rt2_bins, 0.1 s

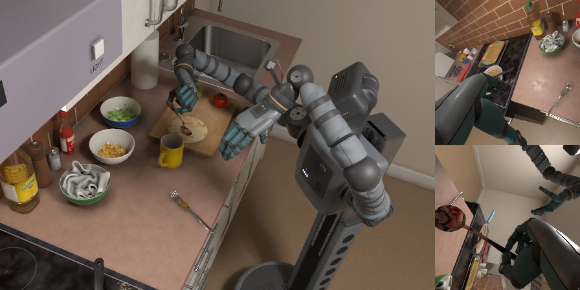R 456 -321 255, 78 43 -45, -41 90 15, 0, tips 18 35 106, 19 54 108, 6 44 67, -10 42 59, -22 41 54. L 383 -20 367, 0 0 -100, -100 0 0, 96, tips 15 12 123, 21 -106 124, 4 -106 125, -13 -107 122, -28 -104 102. Camera 868 664 1116, -38 -63 -68, -90 41 12

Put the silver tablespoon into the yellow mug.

0 138 121 127 131 126 127 255 128 128 128 128 128 128 128 128 128 128 128 128 128 128 128 128 128 128 128 128 128 0 128 128 128 128 128 128 128 128 128 128 128 128 128 128 128
